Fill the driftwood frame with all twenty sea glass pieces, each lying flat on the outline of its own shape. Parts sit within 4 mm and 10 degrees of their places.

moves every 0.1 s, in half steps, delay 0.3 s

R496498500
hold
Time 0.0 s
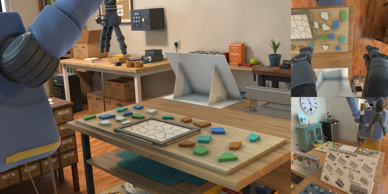C513 R457542688500600500441500581153t500408677i515590678m485590678e493437585

R498498501
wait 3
R496498500
hold
hold
Rt500501500i500499500m500499500
R497506499502496499500t500509500i500491500m500491500
R499514498503494501500t500512500i500488500m500488500
R502522495501492502500t500511500i500489500m500489500
R504526494501488502500t500509499i500490499m500490499
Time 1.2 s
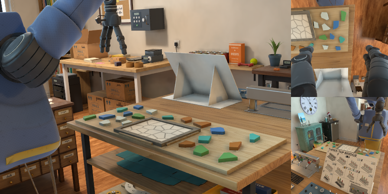C513 R457542688500600500441500580153t500408677i515590678m485590678e493437585

R502530495500486500500t500507500i500489500m500489500
R502530495500486500500t500506500i500489500m500489500
R502528495500488500500t500506500i500489500m500489500
R502526495500488500500t500507500i500489500m500489500
R502528495500488500500t500507500i500489500m500489500e508510503
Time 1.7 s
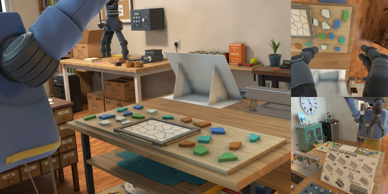C513 R458549687499600501433499574125t500425677i515572678m485572678e497440584

R502530495500488500500t500508500i500489500m500489500
R502528495502486499500t500508500i500489500m500489500
R504528494502488499500t500509499i500488496m500488496
R504528494500488500500t500509499i500488491m500488491
R502528495500486500500t500509500i500488486m500488486
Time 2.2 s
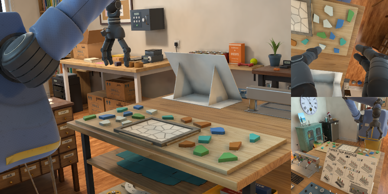C513 R460557685499600501425498566099t500434677i515556678m485556678e500443585

R502530495500488500500t500509500i500489485m500489485
R502530495499488498500t500512493i500496493m500496493
R502528495499486498500t500512488i500497495m500497495
R502528495500488500500t500512484e506510504
R504528494500488500500t500509493i500498498m500498498
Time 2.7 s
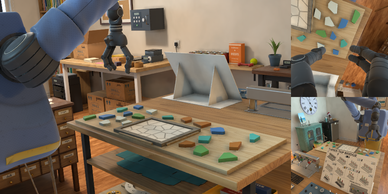C513 R461566683498600501417498556066t500448677i515536665m485536665e503447585

R504528494500488500500t500506502i500495498m500495498
R502528495502488499500t500498503i500501500m500501500
R502528495502486499500t500501495i500501500m500501500
R502528495500486500500t500502496i500498500m500498500
R502528495500488500500t500500497i500501501m500501501
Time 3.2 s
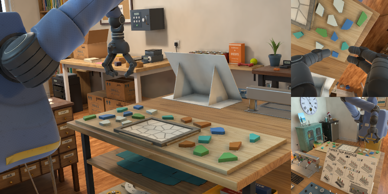C513 R463574682499600500411499545045t500465663i515532660m485532660e505450587

R502530495500488500500t500500499i500499500m500499500
R504530494500488500500t500500498i500502501m500502501e505512506
R502528495500488500500
R502526495500486500500
R504528494500486500500i500501500m500501500
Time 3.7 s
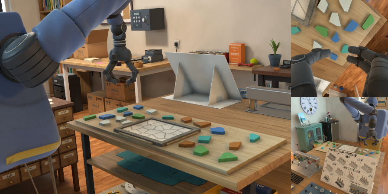C513 R465583680498600500406498533045t500465661i515532660m485532660e507454588

R505528496502488499500
R503528496502488499500
R502530495500488500500
R504530494499488498500
R504528494499488498500
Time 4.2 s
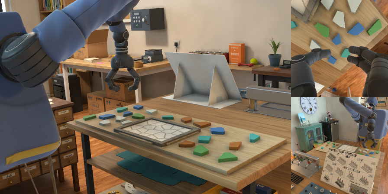C513 R466591679498600500402498521045t500466659i515533660m485533660e509457589

R502528495500486500500e506512504
R502528495500486500500e506512504
R502528495500488500500e505516506
R504528494500488500500
R504530494500488500500
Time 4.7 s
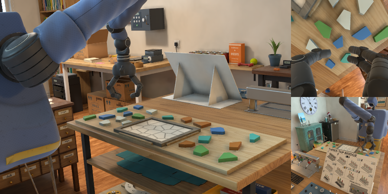C513 R468600677498600500400498509045t500466659i515533660m485533660e510461591

R502530495502488499500
R500530496502490499500
R501528497500492500500
R499516498
hold
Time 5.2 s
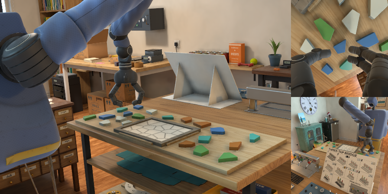C513 R469609676498600500400498497045t500466659i515533660m485533660e512465592

hold
hold
R498498501
hold
R496496502
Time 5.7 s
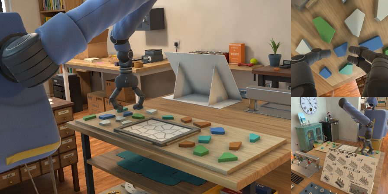C513 R470613675498600500400498493045t500466659i515533660m485533660e512467593

hold
hold
hold
R496508502
R496518502499500498500
R496522502e498514514
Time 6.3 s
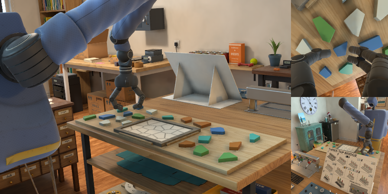C513 R470613675498600500400498493045t500466659i515533660m485533660e512467593

R496520500e501512511
R496512500
R497504499t500506500i500495500m500495500
Ri500490500m500490500
Rt500506500i500495500m500495500
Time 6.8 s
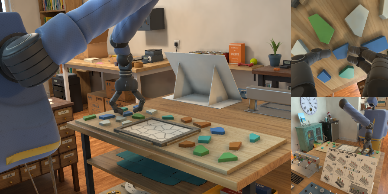C513 R469618675499600499400499493045t500466659i515533660m485533660e512470596

Rt500500499i500500499m500500499
Rt500503498i500499498m500499498
Ri500498498
Rt500503499i500497499m500498499
hold
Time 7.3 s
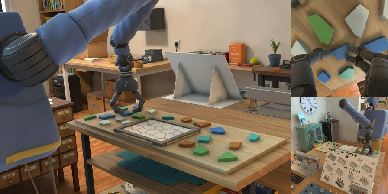C513 R469618675499600499400499493039t500469659i515530661m485530660e512470596

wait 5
R498496501
R498492501
R497478499
R496464495500494500500t500504499m500498500
R498456486500476500500t500504498i500497499
R498456472500454500500t500505498i500496499m500497499e490454474
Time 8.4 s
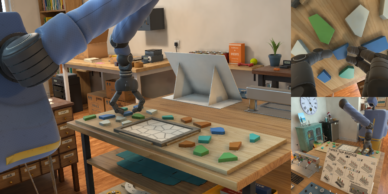C513 R470617675499600499400499493038t500470659i515530660m485529660e512470596

R500472458500432500500m500496499e489454472
R501488446500416500500e491460471
R502498442498408501500e492464473
R500498443498408501500e491466476
R500498443500408500500e491468476
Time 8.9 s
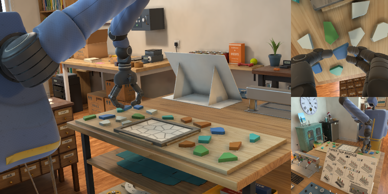C513 R470608667499600499412499453037t500470659i515530660m485529660e510459589

R500496443499408498500e491468476
R499496441497408499500e491470476
R502498442498408501500e490470474
R500498443498408501500e492472473
R500498443498408501500e494474474
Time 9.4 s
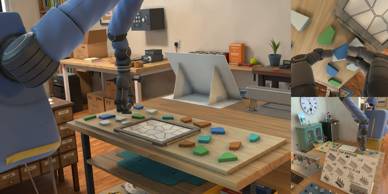C513 R470608651501600499482499402037t500470659i515530660m485529660e507448582

R500498443498408501500e494476474
R500496443500408500500e495478471
R501496440499408498500e499480470
R499496441497408499500e501482469
R500498443498408501500e503484468
